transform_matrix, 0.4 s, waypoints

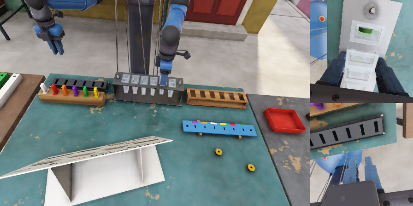R 369 -341 191, 0 0 -100, -3 -100 0, 16. L 426 155 128, 0 0 -100, 100 -3 0, 55. Base. Camera 1032 87 692, -62 4 -78, -3 100 8
right matrix: 1.000 -0.029 -0.003 0.369 -0.029 -1.000 0.005 -0.341 -0.003 -0.004 -1.000 0.191; gripper: 0.016
left matrix: 0.029 1.000 -0.003 0.426 1.000 -0.029 -0.001 0.155 -0.001 -0.003 -1.000 0.128; gripper: 0.055
base: 0.000 0.000 0.000

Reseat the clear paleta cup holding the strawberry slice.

right matrix: 1.000 -0.029 -0.003 0.369 -0.029 -1.000 0.004 -0.340 -0.003 -0.004 -1.000 0.191
left matrix: 0.030 1.000 -0.003 0.427 1.000 -0.030 0.000 0.155 0.000 -0.003 -1.000 0.113; gripper: 0.072
